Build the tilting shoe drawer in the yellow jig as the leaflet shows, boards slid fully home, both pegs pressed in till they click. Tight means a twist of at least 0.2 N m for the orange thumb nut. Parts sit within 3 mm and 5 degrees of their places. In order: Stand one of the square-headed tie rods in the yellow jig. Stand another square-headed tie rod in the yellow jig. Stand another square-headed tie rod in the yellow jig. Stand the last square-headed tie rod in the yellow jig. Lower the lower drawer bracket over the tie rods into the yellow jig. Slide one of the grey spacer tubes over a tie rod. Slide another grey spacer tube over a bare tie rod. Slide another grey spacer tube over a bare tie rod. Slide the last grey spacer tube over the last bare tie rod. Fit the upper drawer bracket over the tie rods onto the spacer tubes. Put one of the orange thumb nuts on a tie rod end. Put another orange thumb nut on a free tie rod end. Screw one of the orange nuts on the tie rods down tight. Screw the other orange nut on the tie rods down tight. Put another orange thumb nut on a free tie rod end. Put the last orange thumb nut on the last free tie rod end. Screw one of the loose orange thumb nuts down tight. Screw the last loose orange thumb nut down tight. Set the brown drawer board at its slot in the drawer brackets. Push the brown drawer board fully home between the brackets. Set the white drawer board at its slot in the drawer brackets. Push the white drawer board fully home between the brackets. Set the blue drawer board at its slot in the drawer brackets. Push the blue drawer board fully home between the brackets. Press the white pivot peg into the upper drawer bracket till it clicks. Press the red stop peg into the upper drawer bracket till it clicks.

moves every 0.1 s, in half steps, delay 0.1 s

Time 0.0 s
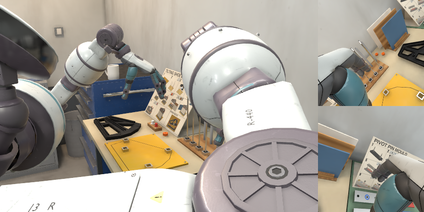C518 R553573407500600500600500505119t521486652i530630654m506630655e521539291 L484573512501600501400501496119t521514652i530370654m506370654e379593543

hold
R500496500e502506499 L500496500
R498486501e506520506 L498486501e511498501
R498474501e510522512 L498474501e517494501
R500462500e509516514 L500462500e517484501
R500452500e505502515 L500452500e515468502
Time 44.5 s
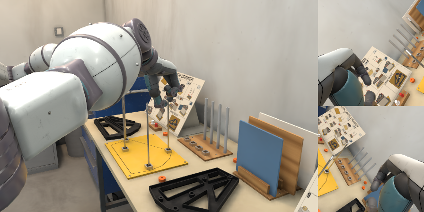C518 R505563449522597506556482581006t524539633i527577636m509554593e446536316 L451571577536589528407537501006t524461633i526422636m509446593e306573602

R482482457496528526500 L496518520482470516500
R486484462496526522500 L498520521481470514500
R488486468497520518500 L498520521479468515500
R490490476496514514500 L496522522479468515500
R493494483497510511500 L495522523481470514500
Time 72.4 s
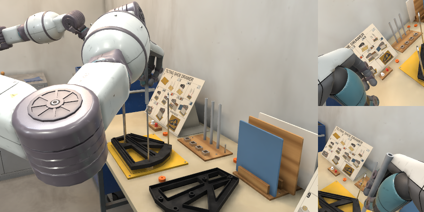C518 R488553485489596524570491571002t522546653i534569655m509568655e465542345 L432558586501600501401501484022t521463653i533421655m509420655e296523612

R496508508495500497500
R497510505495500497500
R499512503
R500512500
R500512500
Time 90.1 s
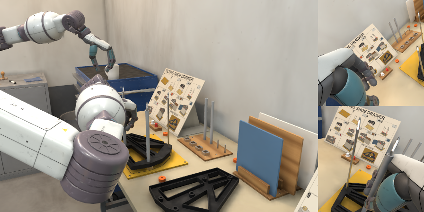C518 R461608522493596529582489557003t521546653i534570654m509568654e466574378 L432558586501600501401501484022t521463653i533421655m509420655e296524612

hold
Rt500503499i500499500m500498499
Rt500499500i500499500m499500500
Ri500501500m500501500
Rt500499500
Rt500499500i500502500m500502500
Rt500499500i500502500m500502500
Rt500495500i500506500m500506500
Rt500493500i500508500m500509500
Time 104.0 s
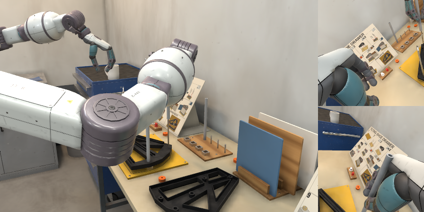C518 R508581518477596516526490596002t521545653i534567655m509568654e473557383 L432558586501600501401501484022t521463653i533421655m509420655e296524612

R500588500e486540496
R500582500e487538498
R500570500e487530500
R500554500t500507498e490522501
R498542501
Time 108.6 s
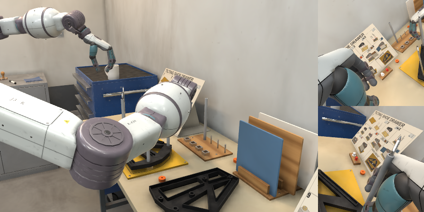C518 R508609518477596516526490596022t521537653i534579655m509579655e468568382 L432558586501600501401501484022t521463653i533421655m509420655e294510612

R513454496 L539512486497494499500e537478503
R521438493 L558516478497492499500
R532424490 L573522473497492497500
R546414486500502500500 L589528468499490496500
R545426476497512499500t501498500i500502500m500502500 L596534464496488495500
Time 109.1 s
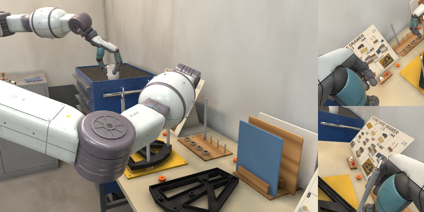C518 R512597517477596516526490596032t521532653i534584655m509584655e471564382 L443561582502600499402501480022t521463653i533421655m509420655e305505612

R534456460493524498500t501494500i500505500m500505500e504462465 L601534462496488495500
R516490451491534497500t500491500i500508500m500508500 L601532460496488495500
R507504450491540497500t500490500i500510500m500510500 L603530459498488494500
R500514452491540497500 L603534459496488495500
R501516456490540495500t500496500 L604534463496488495500e606502477
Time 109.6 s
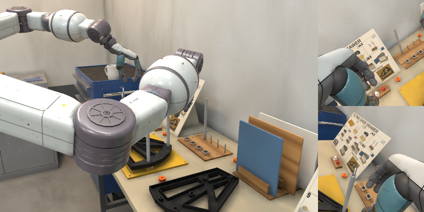C518 R519588508482597515546494589048t521524653i534592655m509593655e471556374 L467569573505600496405503470022t521463653i533421655m509420655e333500611

R501514458490538495500 L602534464496488495500e606500471
R499516456490538495500 L601534462498488492500e603506468
R499514456491538497500 L603534459496488493500e602514464
R501514456489540497500 L603534461496488495500e601520460
R501510458488540495500 L604530463496488495500e601518454
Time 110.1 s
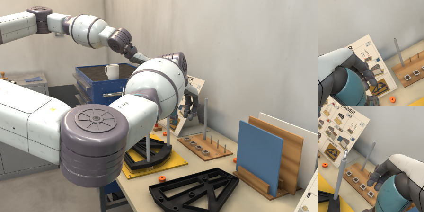C518 R520592497491599512573499569056t521520653i534596655m509597655e469556364 L493578563509599492408505460022t521463653i533421655m509420655e360502604

R499518456488538495500 L601536462498488494500e596522451
R501518456491538497500 L604534463498486492500e593528448
R501514456491540497500 L604534465496484493500e593530442
R500516454491540497500 L604536478493480492500e590534438
R502514453491540499500 L606534490493476490500
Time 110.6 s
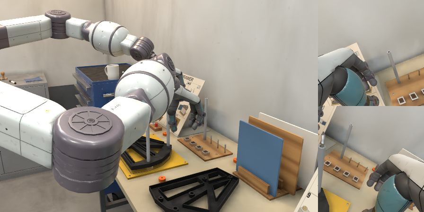C518 R520595485497600506592500540056t521520653i534596655m509597655e468555360 L519586554513599490414506450022t521463653i533421655m509420655e384507591

R502518453491540499500 L601540502493472490500
R502518453494540500500 L594548504493472490500
R502518453494540500500 L577554499493476490500e561548441
R502516451496540499500 L555558489
R500516452496540499500 L534552483501494496500
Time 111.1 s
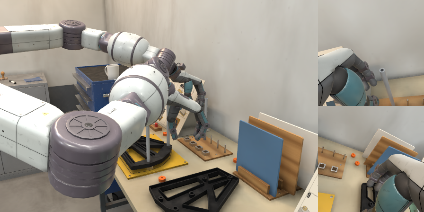C518 R521598474500600502600500509056t521520653i534596655m509597655e467557358 L542595553521597486425507434022t521463653i533421655m509420655e403519575

R500516452496540501500e499502498 L519542486501498497500
R500516454496540501500 L512524490
R503516455498540501500
R503516455498540501500
R502516453498540501500
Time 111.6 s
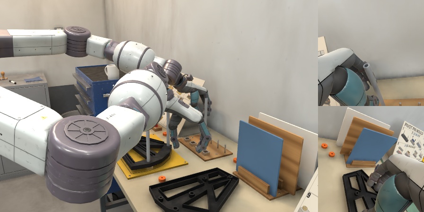C518 R522603461500600500596500471056t521520653i534596655m509597655e466559357 L549606550524596486428508431022t521463653i533421655m509420655e408525569

R500516454498540501500 L500500500
R500518454498540501500
R503518455498540501500
R504516453498540501500e497502499
R503524455500540500500e502486493
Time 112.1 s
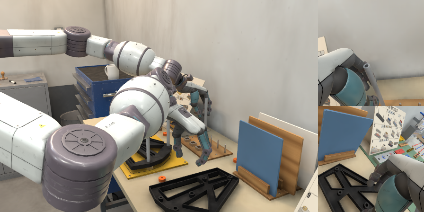C518 R523607449500600500580500439056t521520653i534596655m509597655e464563357 L549606550524596486428509431022t521463653i533421655m509420655e408525570

R503540455500538500500e505474490
R501558464498528501500e504484492
R502564479498516501500e499504498
R500562492e495518504
R500550500e495520504
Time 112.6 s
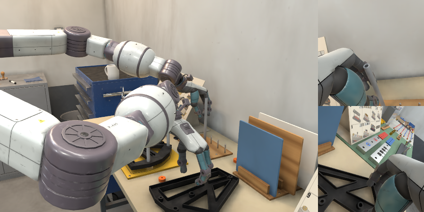C518 R523617440500600500560500420056t521520653i534596655m509597655e465560355 L549606550524596486428509431022t521463653i533421655m509420655e408525570

R501530502e497510503
R498516501
hold
hold
hold
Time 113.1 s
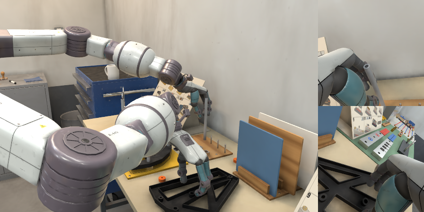C518 R523625440500600500560500420056t521520653i534596655m509597655e464563356 L549606550524596486428509431022t521463653i533421655m509420655e408525570

L503510497
L505520496
L506528494
L506528494
L506528492
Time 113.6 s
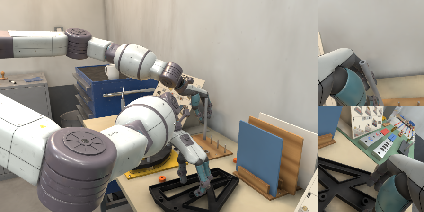C518 R523625440500600500560500420056t521520653i534596655m509597655e464563356 L550609549524596486428508431022t521463653i533421655m509420655e409527568

L506526494e510512486
L506524494e510508486
L505522494
L503516497
hold
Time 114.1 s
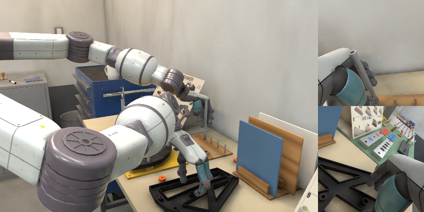C518 R523625440500600500560500420056t521520653i534596655m509597655e464563356 L551616547524596486428508431022t521463653i533421655m509420655e411530565

hold
Lt500498500i500502500m500502500
Lt500495500i500505500m500505500
Lt500495500m500505500
Lt500495500i500505500m500505500
Lt500496500i500505500m500505500
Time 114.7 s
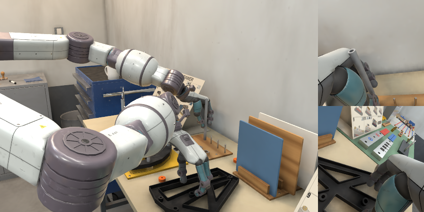C518 R523625440500600500560500420056t521520653i534596655m509597655e464563356 L551616547524596486428508431013t521459653i533425655m509425655e412531565

Lt500496500i500505500m500505500
Lt500496500i500505500m500505500
Lt500495500i500506500m500505500
Lt500499500i500501500m500501500
Lt500495498i499502498m500502498
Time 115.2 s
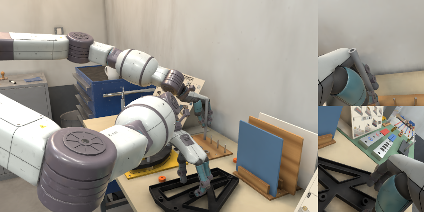C518 R523625440500600500560500420056t521520653i534596655m509597655e464563356 L551616547524596486428509431003t522455654i534432655m509431655e412531565

Lt501492497i499503498m499503498
hold
hold
hold
L500484500
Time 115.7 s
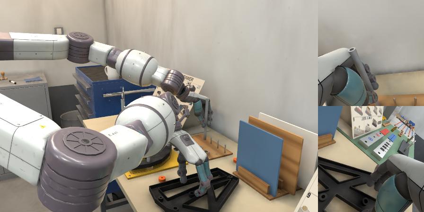C518 R523625440500600500560500420056t521520653i534596655m509597655e464563356 L551616547524596486428508431002t522454653i534431655m508431655e412531565

L500466500
L500440500
L498428501e495456510
L494418500500502500500
L481420500500504500500
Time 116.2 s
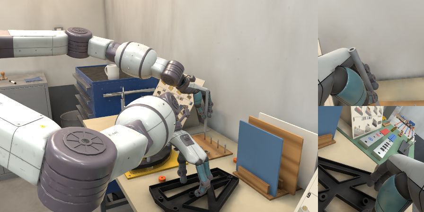C518 R523625440500600500560500420056t521520653i534596655m509597655e464563356 L551604547525596487428509431002t522454653i534431655m508431655e410526567

L456426501498510501500
L432432503498518501500e440450569
L411436503499522503500e420446580
L399440500501526502500e412454580
L397442499500526500500e410458574
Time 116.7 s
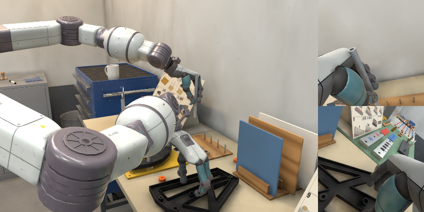C518 R523625440500600500560500420056t521520653i534596655m509597655e464563356 L536587547523596484420509440002t522454653i534431655m508431655e399513580

L398444501498526501500e406460569
L398446501499528503500e407468563
L396448501499528503500e407470557
L398444501499528503500
L398444501499528503500
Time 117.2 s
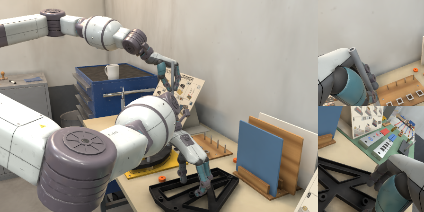C518 R523625440500600500560500420056t521520653i534596655m509597655e464563356 L511573547519596480409510460002t522454653i534431655m508431655e375504596

L398444501499528503500e402480543
L396444501499526503500t500494498e403482539
L397444499497526503500e404486534
Re500492500 L397442499497528503500e402488529
L399446500499526503500e405494525
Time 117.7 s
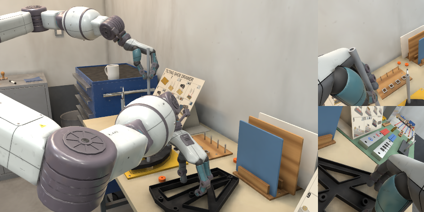C518 R523624440500600500560500420056t521520653i534596655m509597655e464563356 L485558546514596476402509481002t521454653i534431655m508431655e351500606

Re500508500 L404452501499524503500e412500521
L418452500498522501500e421502516
L430466499499520503500e437504512
L451478498499514503500
L466498498499508503500
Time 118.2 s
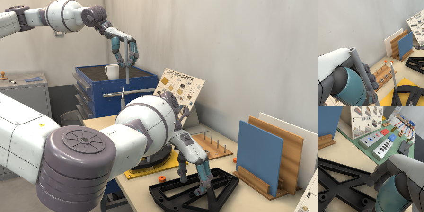C518 R523624440500600500560500420056t521520653i534596655m509597655e464562356 L464547546509596474400510499002t521454653i534432655m508431655e330499611

L484504497
hold
hold
hold
hold
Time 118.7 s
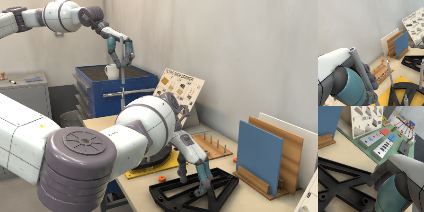C518 R523625440500600500560500420056t521520653i534596655m509597655e464563356 L460548546508596474400509501002t521454653i534432655m508431655e326500611

L498504501
L496510501497500499500
L496514501
L499514503
L500512500
L500512500
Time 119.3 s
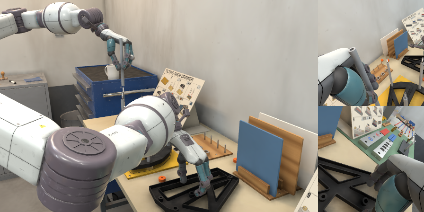C518 R523625440500600500560500420056t521520653i534596655m509597655e464563356 L460550546509596473400509501002t521454653i534432655m508431655e325502612

L501510497
L503510495503500501500
L504510492505500503500
L503510491507500502500
L504508492507500502500
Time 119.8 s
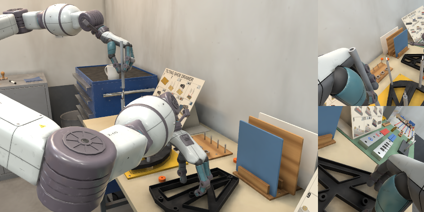C518 R523625440500600500560500420056t521520653i534596655m509597655e464563356 L460553545508596474400508501002t521454653i534432655m508431655e327502612

L502508493505500503500
L501510497
L501512497502500499500
L500514500
L500512500
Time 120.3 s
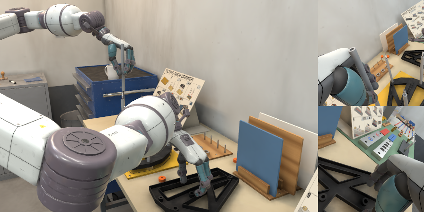C518 R523625440500600500560500420056t521520653i534596655m509597655e464563356 L461555544506597478400507501002t521454653i534432655m508431655e329501611

L499512504497500499500
L499510504
L497506505497500499500
hold
hold
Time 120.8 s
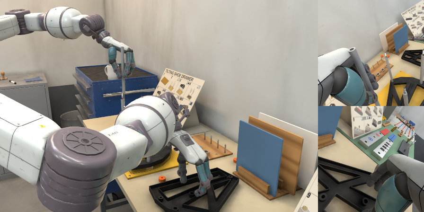C518 R523625440500600500560500420056t521520653i534596655m509597655e464563356 L461558544507597477400508502002t521454653i534432655m508431655e328503612

hold
L499516504496500499500e490506503
L497534509493500498500e483516505
L497556509493500498500e487524504
L497570505e499524503
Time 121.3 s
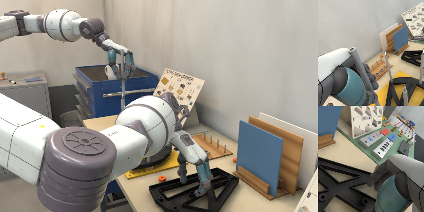C518 R523625440500600500560500420056t521520653i534596655m509597655e464563356 L460562545508596474400509501002t521454653i534432655m508431655e327504612

L500580500497500499500e503528503
L499586498e507528502
L497596499e508536504
Re500498500 L500586500e511530501
L500590500e516532499
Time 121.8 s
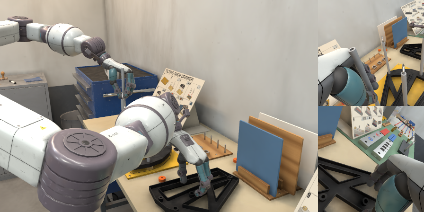C518 R523625440500600500560500420056t521520653i534596655m509597655e464564356 L460583545509596472400510501002t521454653i534432655m508431655e327512613

L502584499e515528500
L498588501e515534500
L498574501e509530501
L503550501
L498542501
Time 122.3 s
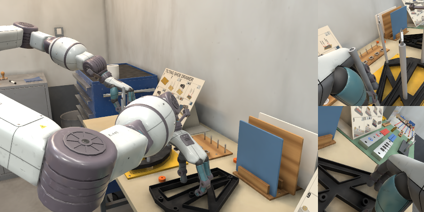C518 R523625440500600500560500420056t521520653i534596655m509597655e464563356 L460603545509595472400510502002t521454653i534432655m508431655e331519613

L500526500
L499520498
L499512498
hold
hold
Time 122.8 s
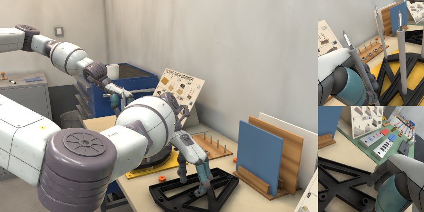C518 R523625440500600500560500420056t521520653i534596655m509597655e464563356 L460609545509596472400510502002t521454653i534432655m508431655e332523613

hold
Lt500497499i499502499m500502499
Lt500501500i500501500m500501500
Li500499500m500499500
Li500499500
Lt500501500i500498500m500498500
Lm500498500
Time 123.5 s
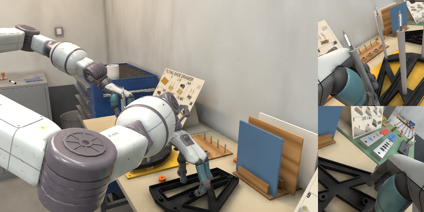C518 R523625440500600500560500420056t521520653i534596655m509597655e464563356 L460608545509596472400510502004t521455653i534430655m508430655e332523613

Lt500505500i500494500m500494500
Lt500507500i500492500m500492500
hold
hold
hold
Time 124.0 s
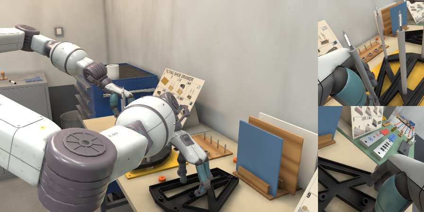C518 R523625440500600500560500420056t521520653i534596655m509597655e464563356 L460608545509596472400510502019t521462653i534423655m508422655e332523613

hold
R500506500 L501492502t500503500i500497500m501497500
R500518500 L500478506t500506500i500494500m501494500
R500528500500498500500 L502460512
R500532500 L502444518m500497500e485472500
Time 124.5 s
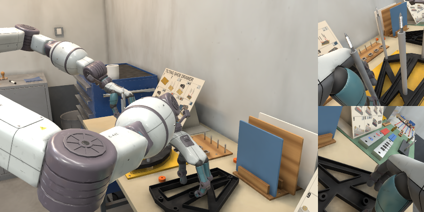C518 R523626440500600500560500420056t521520653i534596655m509597655e464564356 L460607546509596472400510501026t521465653i534419655m509419655e332522613

R500532500 L500430527e479466500
R500530500 L499416542e469462501
R497524499t500505500i500495500m500496500 L490418554503498501500t501496500i500504500m500504500e459468502
Rt500509500i500492500m500492500 L477418562506496505500t501495499i499503499m500503499
Rt500511500i500489500m500490500 L462422564510492505500t502481496i499509498m499509497
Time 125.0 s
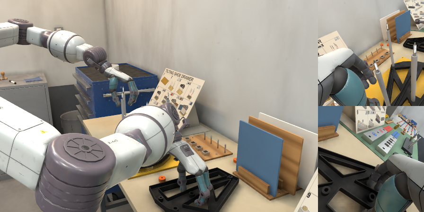C518 R523634440500600500561500420054t521521653i534595655m509596655e463567357 L459589554509596473400510501031t521468653i534416655m509416655e325514613

Rt500511500i500493500m500489500 L446430563514490506500t500499500i500502500m500502500
Rt500498500i500493500m500499500 L438438563519488507500t500496499i500503499m500503499
Rt501516496i499491498m500492497 L438438563519488509500t502483494i499510497m500510496e432488498
Rt503534489i498483495m499485493e500496500 L440440563519488509500t500501500i500499500m500500501e438488496
Rt505548481i497478492m499479491 L443444560518490509500t500493499i500503500m500504500e444494495
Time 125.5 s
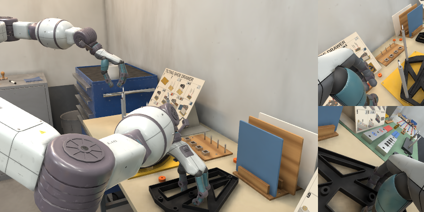C518 R523634440500600500561500420039t521527654i534585655m509587655e462566356 L446572571506599485400505493009t522454650i533425653m509425652e307511613

R500502500 L446452555515490508500t498514505i501493503m500493503e454500493
Rt506547481i497476492m499477491 L454456548514492506500t499510503e463502495
Ri497475492 L465464536512494505500e471496494
L475478527510496505500i500499500
Rt506546482 L485486517506496505500
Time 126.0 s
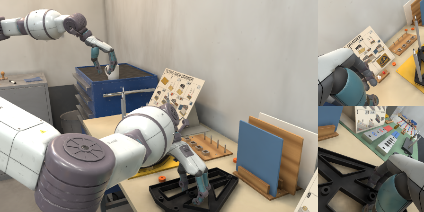C518 R523634440500600500561500420036t521530653i534585655m510587654e463566357 L434560584502600498401502486020t521462653i534421655m509421654e295510612

Rt505544483i496476493
hold
Rt505543484i497477493m498478492
Rt505542484m498479492
R500496500t505541485i497478493
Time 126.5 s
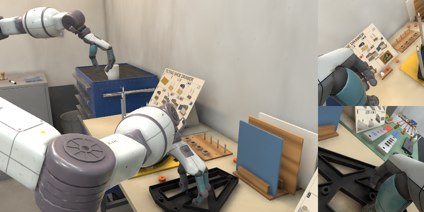C518 R523634440500600500561500421036t521530653i534585655m509587654e463566356 L432558586500600501401500484021t521463653i534421655m509421654e294510611

R500484500t505540485
R500466500m499480492
R500450500500498500500
R499438503500496500500
R495428506500490500500e509466489
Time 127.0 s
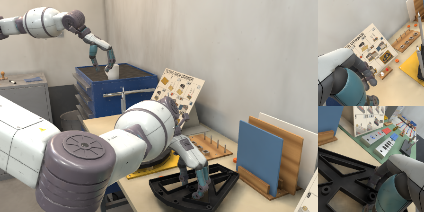C518 R523627440500600500561500421036t521530653i533585655m508587654e463565356 L432558586500600501401500484021t521463653i534421655m509421654e294510612

R492420509500484500500t505542485m500479493e508460485
R491406511500476500500e509454481
R488394514501468502500e505452477
R485386517501464502500e505448477
R486380517500464500500t505540485m499480492e504446478
